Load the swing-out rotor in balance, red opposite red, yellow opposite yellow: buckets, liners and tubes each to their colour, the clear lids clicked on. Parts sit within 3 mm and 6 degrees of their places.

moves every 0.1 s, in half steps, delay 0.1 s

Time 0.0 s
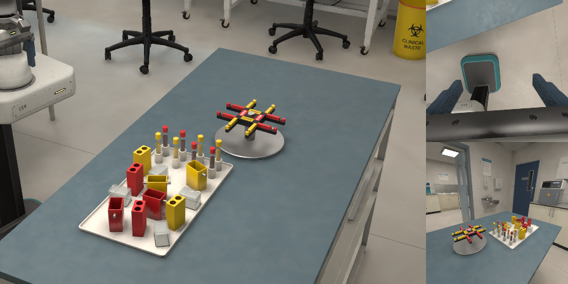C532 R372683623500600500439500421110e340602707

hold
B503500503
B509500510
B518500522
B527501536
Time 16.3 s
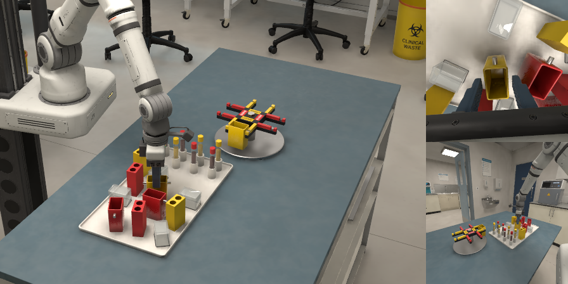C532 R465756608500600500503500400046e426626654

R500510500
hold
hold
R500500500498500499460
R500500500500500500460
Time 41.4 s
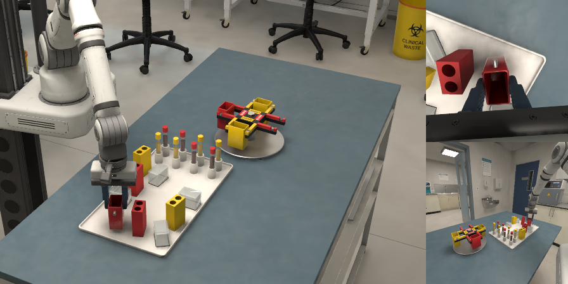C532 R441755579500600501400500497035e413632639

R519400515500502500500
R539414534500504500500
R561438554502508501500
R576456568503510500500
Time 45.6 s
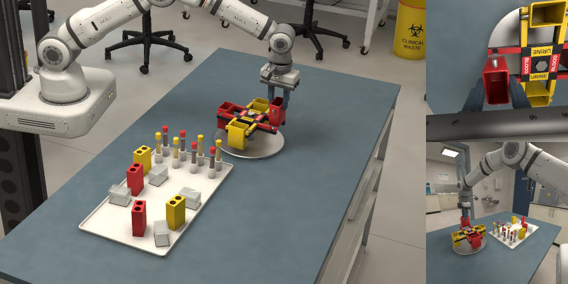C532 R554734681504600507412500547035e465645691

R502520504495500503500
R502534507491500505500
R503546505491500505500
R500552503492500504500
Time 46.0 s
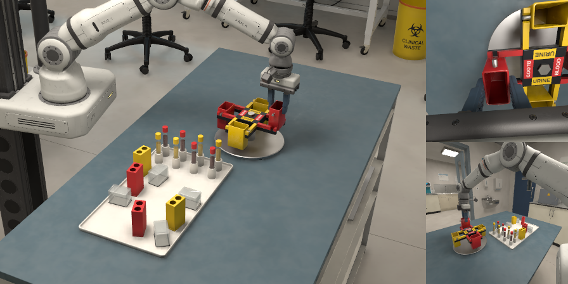C532 R554738681502600504412500547035e467648692

R499552502
R500540500
R500526500
R500510500
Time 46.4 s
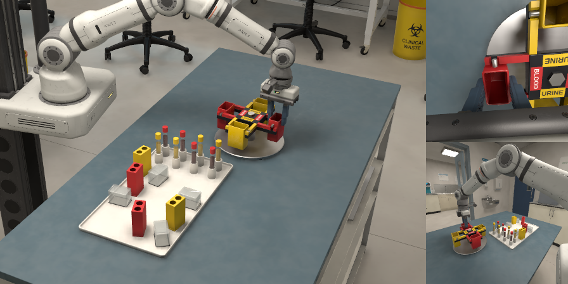C532 R554749681500600500412500547035e470653693

R499504502
hold
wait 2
R498500499500500500511
R500500500
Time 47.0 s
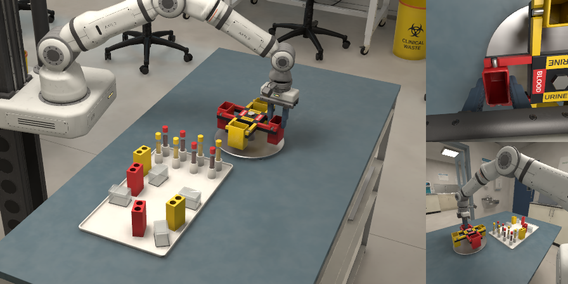C532 R554750682500600500412500547035e471654693

hold
hold
hold
hold
hold
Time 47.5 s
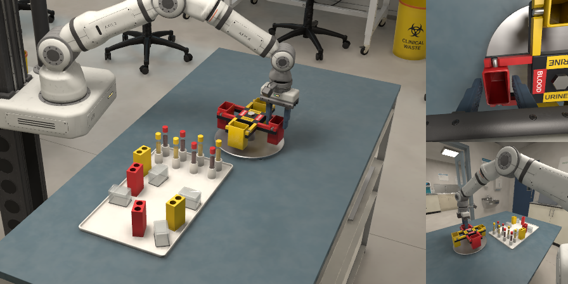C532 R554751682500600500412500547046e471654693

hold
R499482502
R497462500
R491440495
R480432487
R453446470500498500500
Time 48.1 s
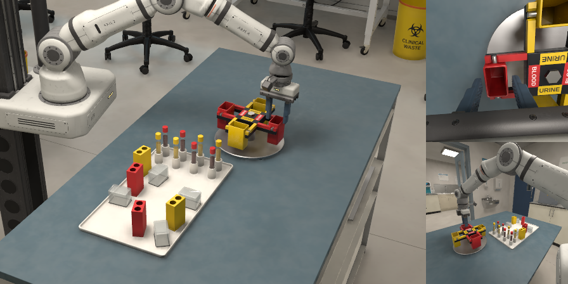C532 R554746682500600500412500547046e469650693

R422468453
R403484442500496500500
R399490440500496500500
R399496440499496502500
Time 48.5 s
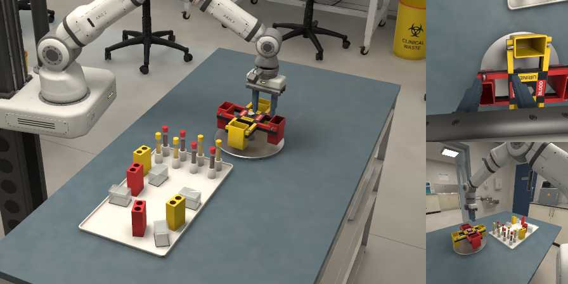C532 R540736673501600500411501545046e458636690

R399498440500496503500
R398502439500496503500
R398502439500496500500
R401504438500496500500
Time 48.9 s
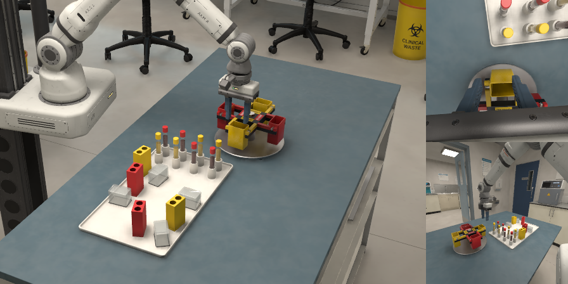C532 R519736660500600500410500543046e446626685

R399506440500496500500
R399508440499496502500
R399508440499496502500
R402508440499496502500
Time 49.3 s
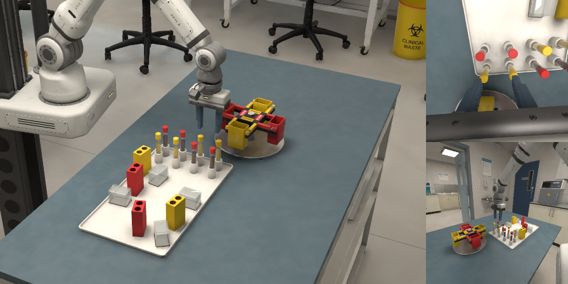C532 R498737647501600500408501540046e435619679

R402510440499496502500
R401512441500496500500
R399514440500496500500
R399516440500496503500
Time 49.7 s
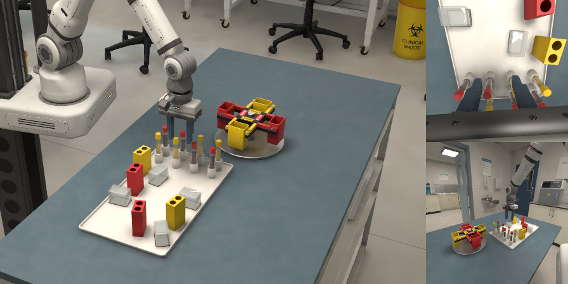C532 R478739635501600500407501537046e425615674

R402518440500496503500
R411520444499496502500
R421522452
R445520466500498500500
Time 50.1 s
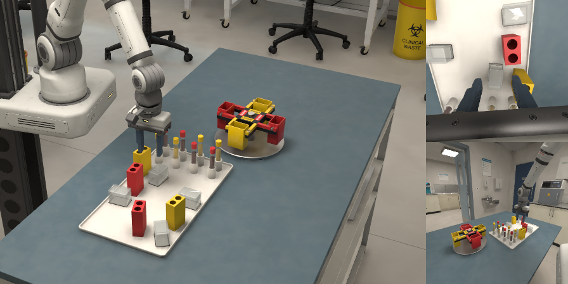C532 R458743623500600501406500535046e417614668

R467516481500498500500
R485510490
R494506498
hold
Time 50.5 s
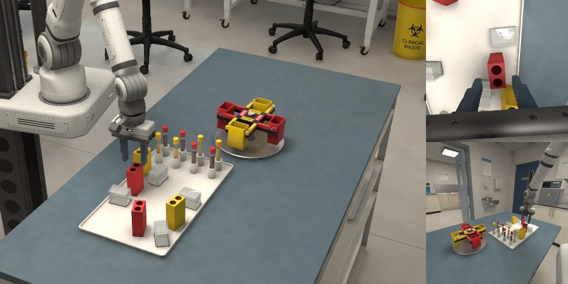C532 R449747618501600500406500533046e414615663

R500502500
hold
hold
R500512500
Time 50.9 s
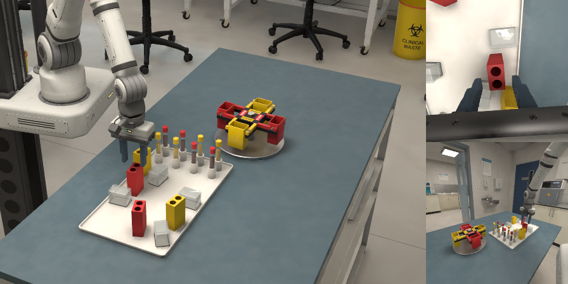C532 R449747617500600500406500533046e415616663

R502524501
R503532500
R501528498
R500516500
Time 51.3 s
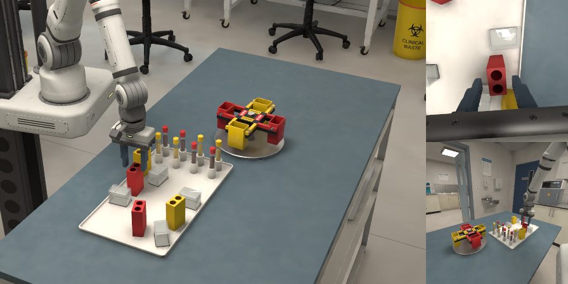C532 R449752617500600500406500533046e417618661

hold
R499500502
R499500502499500502460
R500500500499500502460
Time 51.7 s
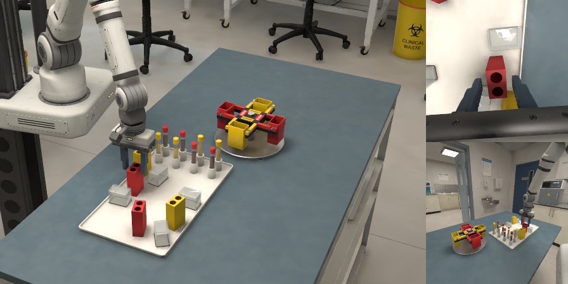C532 R449754618500600500406500533046e418619660

R500500500500500500460
R500500500500500500460
R498500499500500500465
hold
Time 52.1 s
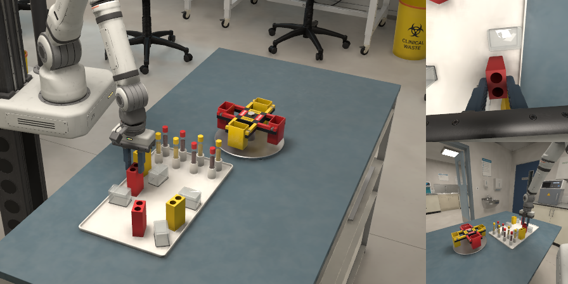C532 R449754617500600500406500533029e418619660

hold
hold
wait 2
R500482500
R500460500
